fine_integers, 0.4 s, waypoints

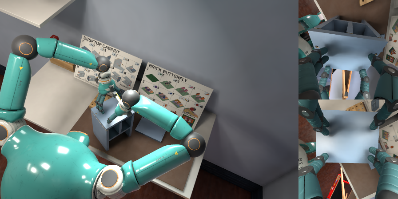R 358 -86 295, 15 28 -95, 93 -38 3, 100, tips 0 -59 146, 12 58 146, -12 58 146. L 393 -21 292, -15 -27 -95, 93 -38 -4, 100, tips 0 59 146, 12 -58 146, -12 -58 146. Base. Camera -193 -351 1284, 58 14 -80, 41 -90 13
35784,-8590,29469,-24541,-16632,-4205,9978,0,-5892,14557,1152,5835,14635,-1152,5757,14649,39273,-2103,29166,24567,16644,-4205,10020,0,5937,14558,1152,-5798,14644,-1151,-5789,14649,0,0,0

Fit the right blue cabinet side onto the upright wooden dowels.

35742,-8569,28661,-24538,-16631,-4203,9967,0,-5919,14476,1152,5848,14617,-1152,5791,14644,39244,-2044,28193,24632,16663,-4258,9946,0,5929,14612,1152,-5814,14650,-1152,-5818,14617,11,-4,-1
